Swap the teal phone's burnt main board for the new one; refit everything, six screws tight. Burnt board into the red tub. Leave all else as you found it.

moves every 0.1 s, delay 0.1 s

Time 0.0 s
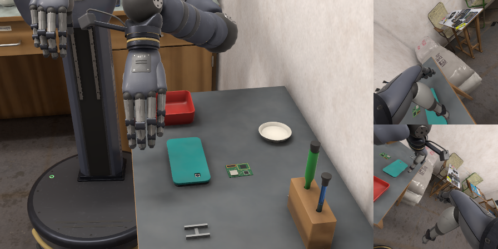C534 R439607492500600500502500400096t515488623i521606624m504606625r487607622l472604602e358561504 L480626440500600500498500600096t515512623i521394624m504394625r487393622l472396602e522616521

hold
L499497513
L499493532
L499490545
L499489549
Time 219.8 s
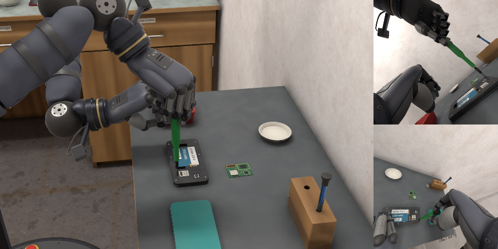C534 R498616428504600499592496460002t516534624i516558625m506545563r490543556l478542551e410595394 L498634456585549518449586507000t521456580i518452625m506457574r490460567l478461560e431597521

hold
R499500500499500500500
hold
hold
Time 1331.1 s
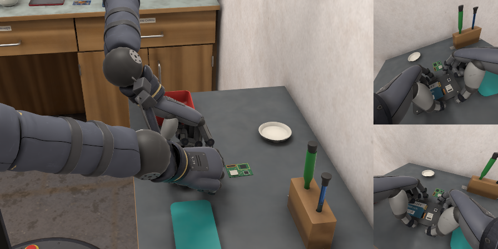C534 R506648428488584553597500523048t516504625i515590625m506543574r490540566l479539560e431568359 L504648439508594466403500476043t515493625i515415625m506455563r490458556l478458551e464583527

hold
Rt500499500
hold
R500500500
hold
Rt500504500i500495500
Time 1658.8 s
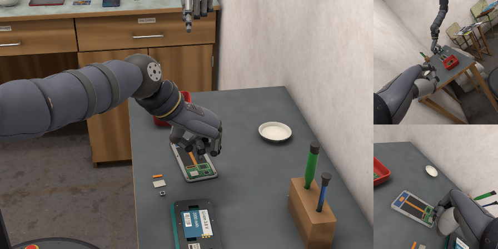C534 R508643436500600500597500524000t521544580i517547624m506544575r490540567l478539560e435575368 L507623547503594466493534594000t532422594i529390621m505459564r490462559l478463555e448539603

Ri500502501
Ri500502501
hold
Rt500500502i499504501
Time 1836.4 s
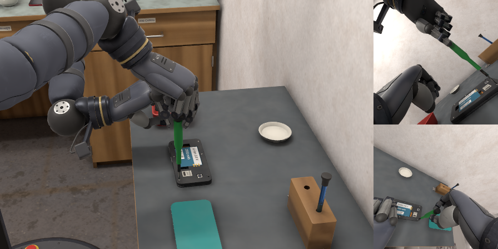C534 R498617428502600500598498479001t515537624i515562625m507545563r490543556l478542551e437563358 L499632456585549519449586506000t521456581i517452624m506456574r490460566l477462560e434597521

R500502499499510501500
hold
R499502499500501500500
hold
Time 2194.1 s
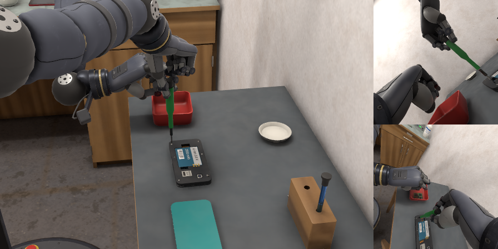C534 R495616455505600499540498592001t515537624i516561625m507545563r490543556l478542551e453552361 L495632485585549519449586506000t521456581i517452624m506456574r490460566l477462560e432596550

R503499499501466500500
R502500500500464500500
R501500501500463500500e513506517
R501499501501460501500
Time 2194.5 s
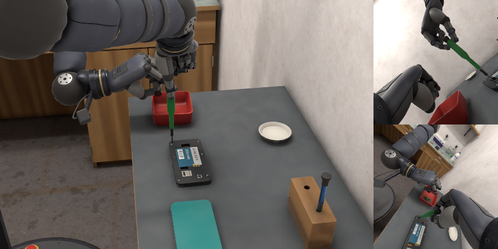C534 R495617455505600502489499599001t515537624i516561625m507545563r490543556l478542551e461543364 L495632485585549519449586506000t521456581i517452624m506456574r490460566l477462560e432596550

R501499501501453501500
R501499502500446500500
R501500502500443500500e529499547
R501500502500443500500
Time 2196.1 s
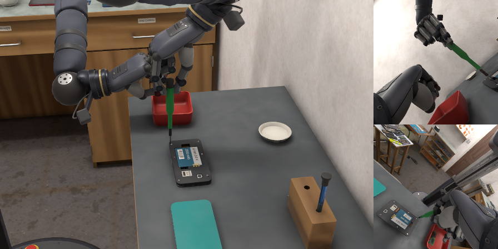C534 R495617456498600504403499476001t515537624i516561625m507545563r490543556l478542551e482543402 L495632485585549519449586506000t521456581i517452624m506456574r490460566l477462560e432596550

R500500500
hold
hold
R500500500
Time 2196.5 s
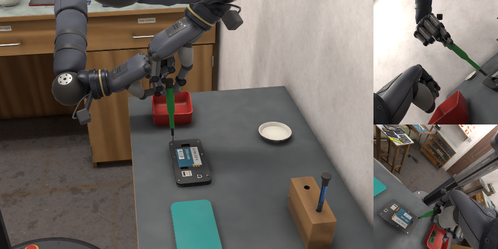C534 R495617456499600504403500476001t516537624i516562625m507545563r490543556l478542551e481543402 L495632485585549519449586506000t521456581i517452624m506456574r490460566l477462560e432596550

hold
hold
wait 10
R500499500500500501500
R501499501500500503500
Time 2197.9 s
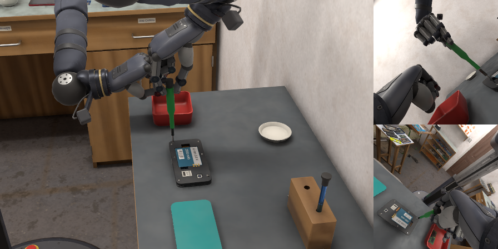C534 R496617456499600504403500476001t516537624i516562625m507545563r490543556l478542551e481543402 L495632485585549519449586506000t521456581i517452624m506456574r490460566l477462560e432596550

hold
hold
hold
R499501499
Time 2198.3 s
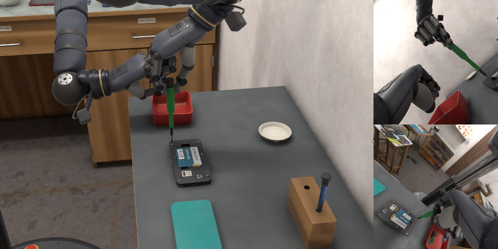C534 R496617457496600504403497476001t516537624i516562625m507545563r490543556l478542551e481544403 L495632485585549519449586506000t521456581i517452624m506456574r490460566l477462560e432596550

hold
R499501500
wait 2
R500500500
hold
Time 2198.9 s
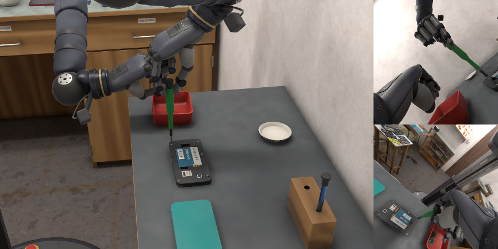C534 R495617456496600504403497476001t516537624i516562625m507545563r490543556l478542551e481544403 L495632485585549519449586506000t521456581i517452624m506456574r490460566l477462560e432596550

R500501500
R500502500
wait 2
R500502500
hold
R500503500
R501503500499501500500
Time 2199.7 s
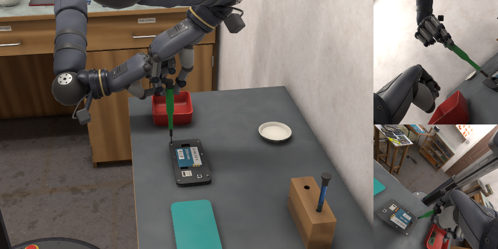C534 R495617457496600504403497476001t516537624i516562625m507545563r490543556l478542551e481544403 L495632485585549519449586506000t521456581i517452624m506456574r490460566l477462560e432596550

R501503500499507500500
R501503500500514500500
R501503498500523500500e495503482
R500503497500531500500
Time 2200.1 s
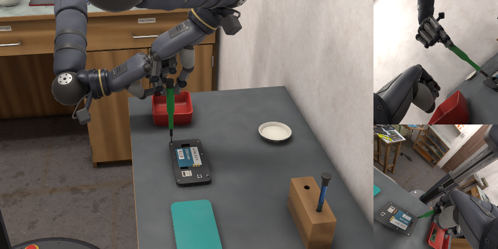C534 R496617457497600504401497490001t515537624i516562625m507545563r490543556l478542551e481545402 L495632485585549519449586506000t521456581i517452624m506456574r490460566l477462560e432596550

R500503498500534500500
R500503498501534500500e488504470
R500503498501534500500
R500503498500535500500
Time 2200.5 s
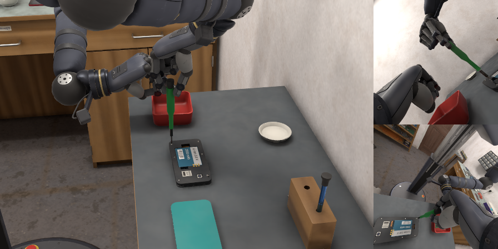C534 R496617456500600506407498538001t515537624i516562625m507545563r490543556l478542551e477546391 L495632485585549519449586506000t521456581i517452624m506456574r490460566l477462560e432596550

R499503498500535500500
R499503498500533500500e483501471
R499503498500527500500
R499503499501520500500
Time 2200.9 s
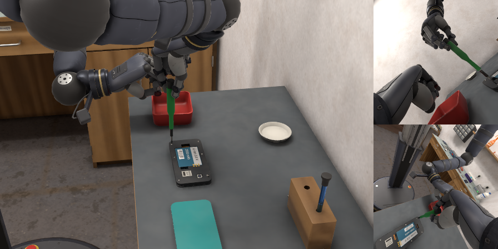C534 R496617456502600505436498576001t515537624i516562625m507545563r490543556l478542551e470547378 L495632485585549519449586506000t521456581i517452624m506456574r490460566l477462560e432596550

R500503500501511500500
Rt503517494
hold
hold
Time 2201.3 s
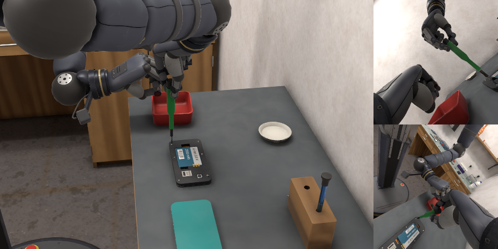C534 R496617456503600506447497584001t516537624i516562625m507545563r490543556l478542551e467547374 L495632485585549519449586506000t521456581i517452624m506456574r490460566l477462560e432596550

R499503498499507501500
R499503498499515501500
R499503498500524500500e489496483
R498503498500531500500
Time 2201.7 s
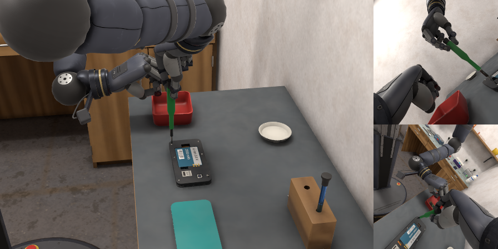C534 R496617456503600504459497591001t516537624i516562625m507545563r490543556l478542551e466547372 L495632485585549519449586506000t521456581i517452624m506456574r490460566l477462560e432596550

R498503498500534500500
R498503498500534500500
R498503499500533500500
R498503500500533500500
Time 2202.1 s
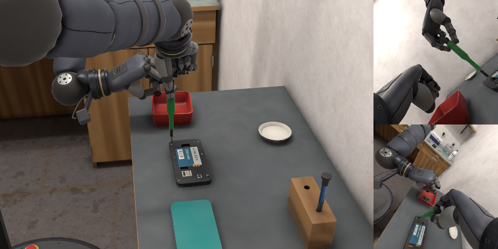C534 R495617455505600502507497600001t516537624i516562625m507545563r490543556l478542551e460544364 L495632485585549519449586506000t521456581i517452624m506456574r490460566l477462560e432596550

R498503500500533500500
R498503500500533500500
R499503500500528500500
R500503499500522500500
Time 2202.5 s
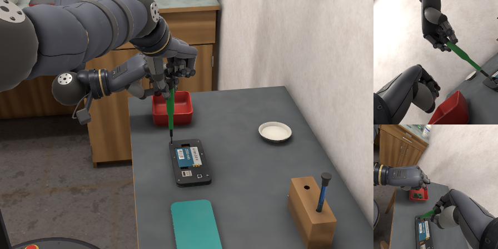C534 R494617456506600500551497586001t516537624i516562625m507545563r490543556l478542551e454550361 L495632485585549519449586506000t521456581i517452624m506456574r490460566l477462560e432596550

R500503499500513500500
hold
hold
hold
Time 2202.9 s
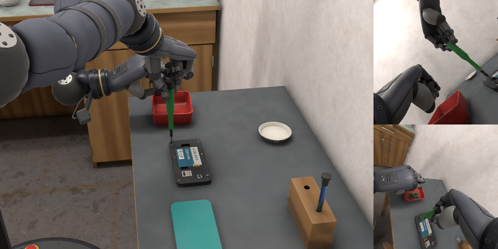C534 R495617456506600500564497577001t516537624i516562625m507545563r490543556l478542551e450556362 L495632485585549519449586506000t521456581i517452624m506456574r490460566l477462560e432596550

R500503499499507501500
R500503499499515501500
R499503500500524500500
R499503501500530500500
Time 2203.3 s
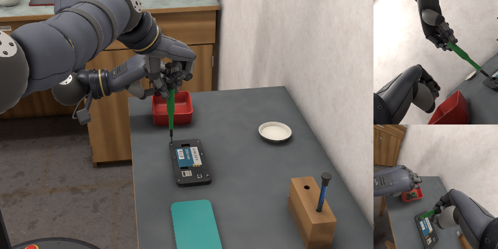C534 R495617455505600498574497567001t516537624i516562625m507545563r490543556l478542551e449559363 L495632485585549519449586506000t521456581i517452624m506456574r490460566l477462560e432596550

R499503500500534500500
R499503500499535500500e498527525
R499503501499535500500
R500503501499534500500
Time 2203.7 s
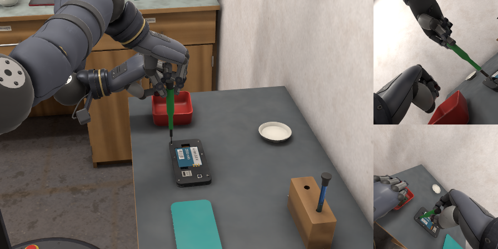C534 R494617456504600496598497519001t516537624i516562625m507545563r490543556l478542551e447573374 L495632485585549519449586506000t521456581i517452624m506456574r490460566l477462560e432596550

R500503501500534501500
R499503501500533501500e501520535
R499503500499528500500
R499503500499520500500
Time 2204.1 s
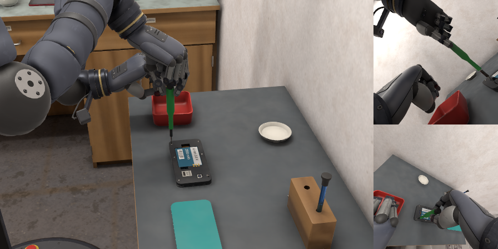C534 R494617456502600496597497477001t516537624i516562625m507545563r490543556l478542551e447580385 L495632485585549519449586506000t521456581i517452624m506456574r490460566l477462560e432596550

R499503500499511501500
hold
hold
R500501499
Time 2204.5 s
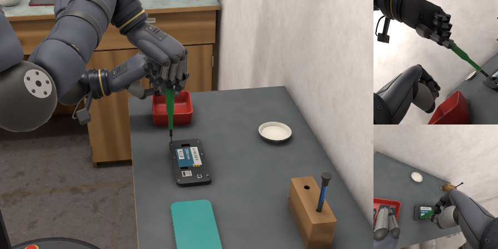C534 R494617456501600495593497464001t516537624i516562625m507545563r490543556l478542551e447583391 L495632485585549519449586506000t521456581i517452624m506456574r490460566l477462560e432596550

R500499499
R500498499
R500496499500499500500
R500496499500489499500
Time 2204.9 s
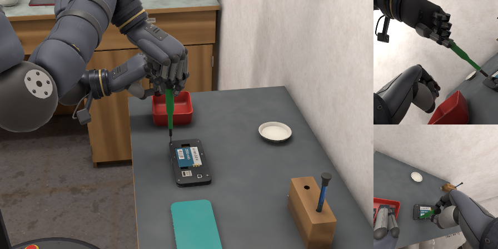C534 R494617456501600494594498465001t516537624i516562625m507545563r490543556l478542551e448582391 L495632485585549519449586506000t521456581i517452624m506456574r490460566l477462560e432596550

R500499499500476499500t501518493i503482493
R500501498500461500500e501475457
R500500498500450500500
R501500498501445500500
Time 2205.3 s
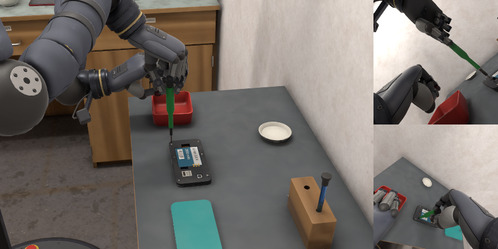C534 R494616456504600495599497517001t516537624i516562625m507545563r490543556l478542551e448573375 L495632485585549519449586506000t521456581i517452624m506456574r490460566l477462560e432596550

R500500498501444501500e504454457
R500499499501447501500
R501499500501452501500
R502499500501457500500
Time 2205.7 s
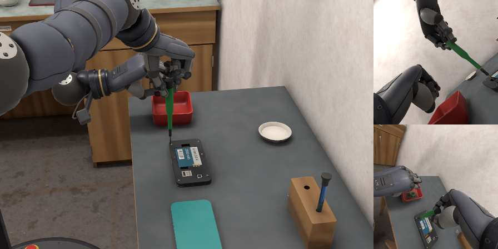C534 R494617455505600499559498581001t515537624i516562625m507545563r490543556l478542551e451555362 L495632485585549519449586506000t521456581i517452624m506456574r490460566l477462560e432596550

R502499500501463500500e525459499
R502499499501467500500
R503499499501468501500
R502500500500467501500
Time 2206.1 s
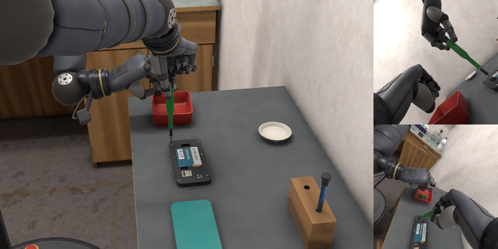C534 R495616455505600502511497599001t515537624i516562625m507545563r490543556l478542551e461541363 L495632485585549519449586506000t521456581i517452624m506456574r490460566l477462560e432596550

R502499501500465500500e508511514
R500499502501464500500e506521517
R500500501501458501500
R501500501500449500500
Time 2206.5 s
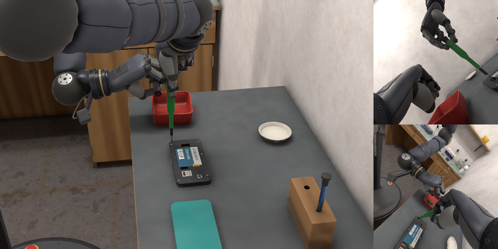C534 R495616455503600504466497594001t515537624i516562625m507545563r490543556l478542551e463545368 L495632485585549519449586506000t521456581i517452624m506456574r490460566l477462560e432596550

R502499502500444500500
R502500503500443500500e529496550
R501500503499443500500
R500499502499444499500e523489550
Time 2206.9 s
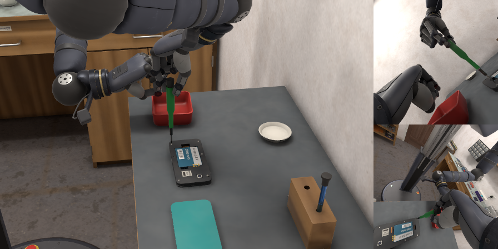C534 R496616456498600506405496530001t515537624i516562625m507545563r490543556l478542551e477546390 L495632485585549519449586506000t521456581i517452624m506456574r490460566l477462560e432596550

R499500501499453499500
R500500500499465499500e510491529
R501501499499480500500
R501501499499492500500
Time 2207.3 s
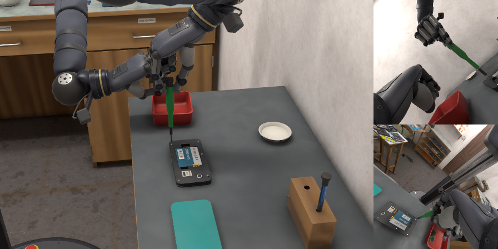C534 R496616457496600504402497479001t515537624i516562625m507545563r490543556l478542551e481543401 L495632485585549519449586506000t521456581i517452624m506456574r490460566l477462560e432596550

R500502499
hold
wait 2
R500500501
hold
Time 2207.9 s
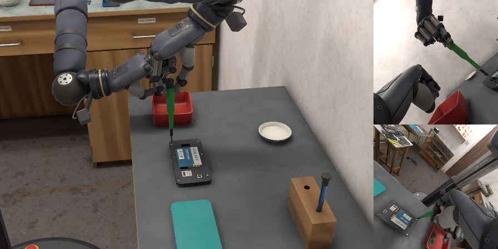C534 R496617456496600503403497476001t515537624i516562625m507545563r490543556l478542551e482543404 L495632485585549519449586506000t521456581i517452624m506456574r490460566l477462560e432596550

Rt503518493
R500501500
hold
hold
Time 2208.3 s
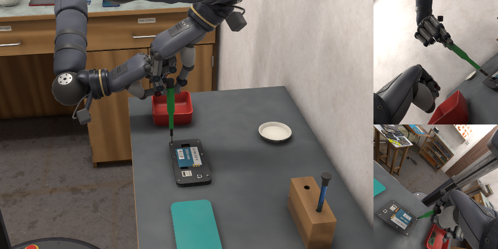C534 R496617457496600503403497476001t516537624i516561625m507545563r490543556l478542551e482543404 L495632485585549519449586506000t521456581i517452624m506456574r490460566l477462560e432596550

hold
R499499501
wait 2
R500500501
hold
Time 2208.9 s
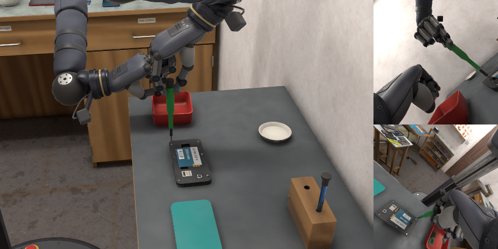C534 R496617457496600503403497476001t516537624i516561625m507545563r490543556l478542551e482543404 L495632485585549519449586506000t521456581i517452624m506456574r490460566l477462560e432596550

R500501500
hold
hold
R500501500
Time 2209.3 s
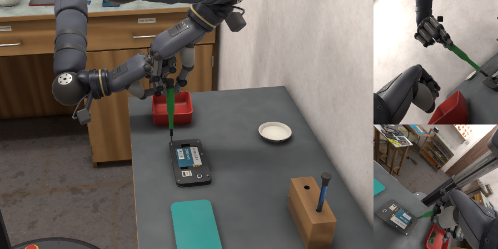C534 R496617457496600503403497476001t516537624i516561625m507545563r490543556l478542551e482543404 L495632485585549519449586506000t521456581i517452624m506456574r490460566l477462560e432596550

R500502500
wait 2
R500500500
R500498500
hold
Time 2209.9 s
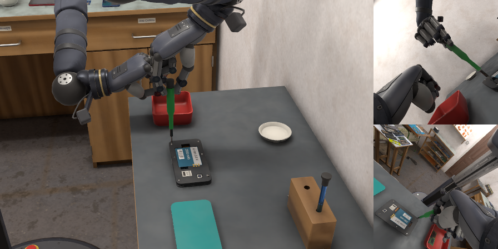C534 R496617457496600503403497476001t516537624i516561625m507545563r490543556l478542551e482543404 L495632485585549519449586506000t521456581i517452624m506456574r490460566l477462560e432596550

hold
R499500500
hold
hold
hold
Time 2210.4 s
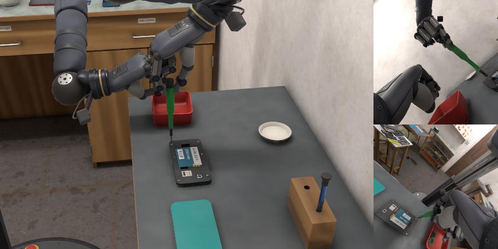C534 R495617457496600503403497476001t516537624i516561625m507545563r490543556l478542551e482543404 L495632485585549519449586506000t521456581i517452624m506456574r490460566l477462560e432596550

R500501500
R500502500
R500502500
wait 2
R500502500
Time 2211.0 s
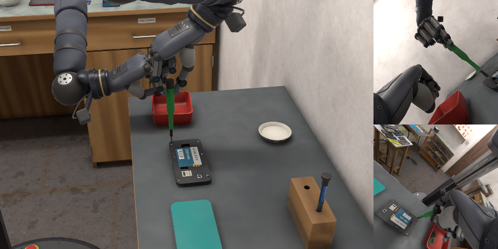C534 R496617457496600503403497476001t516537624i516561625m507545563r490543556l478542551e482543404 L495632485585549519449586506000t521456581i517452624m506456574r490460566l477462560e432596550

R500503500
hold
R500503500500501500500
R500503499500507500500
R500503499500515500500
R501503498500523500500
R501503498501530500500e493503475
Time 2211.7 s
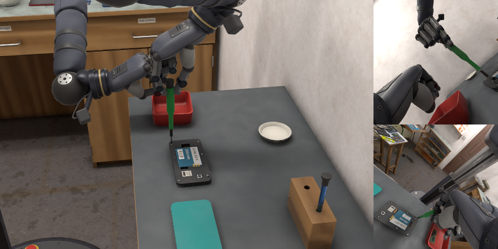C534 R496618457496600504401497486001t516537624i516561625m507545563r490543556l478542551e481544402 L495632485585549519449586506000t521456581i517452624m506456574r490460566l477462560e432596550

R501503497501534500500
R500503498500534500500
R500503498500534500500
R500503498500534500500e485503469
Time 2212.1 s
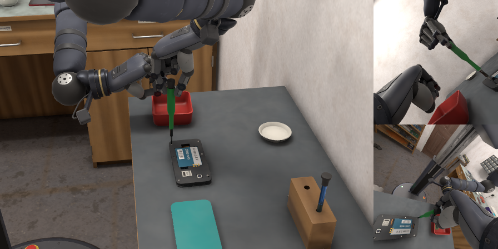C534 R496618457499600505407497538001t516537624i516561625m507545563r490543556l478542551e476546388 L495632485585549519449586506000t521456581i517452624m506456574r490460566l477462560e432596550

R500503498500534500500
R499503498500533500500
R500503498501528500500
R500503498501520500500e490499483
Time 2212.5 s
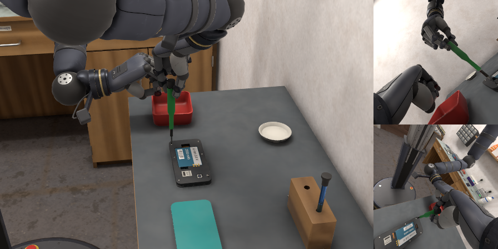C534 R496617456502600505435497576001t516537624i516561625m507545563r490543556l478542551e469547376 L495632485585549519449586506000t521456581i517452624m506456574r490460566l477462560e432596550

R500503499500511500500
hold
hold
hold
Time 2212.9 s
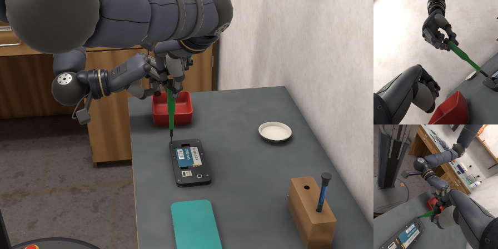C534 R496617456502600505447497585001t516537624i516561625m507545563r490543556l478542551e468546374 L495632485585549519449586506000t521456581i517452624m506456574r490460566l477462560e432596550

R499503499500507500500
R498503498500515500500
R498503498500524500500
R499503498500530500500
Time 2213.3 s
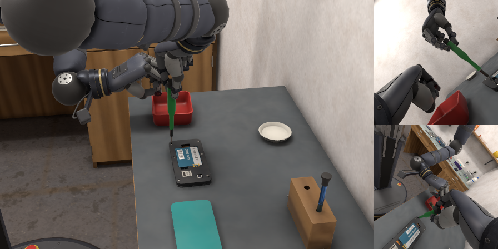C534 R496617456503600505456497590001t516537624i516561625m507545563r490543556l478542551e466546371 L495632485585549519449586506000t521456581i517452624m506456574r490460566l477462560e432596550

R499503498499533500500e488492482
R498504498499534500500
R498504499500534501500e487501487
R497503500501533501500e481516489
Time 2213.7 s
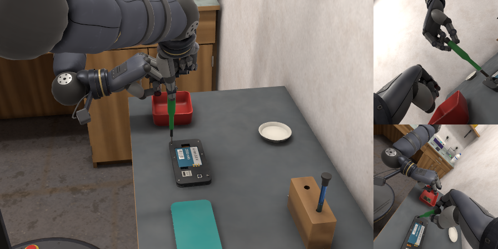C534 R496618455505600502507498600001t516537624i516561625m507545563r490543556l478542551e460543363 L495632485585549519449586506000t521456581i517452624m506456574r490460566l477462560e432596550

R497503500500533500500
R498503499500533500500
R500503499500528499500
R500503499500521499500
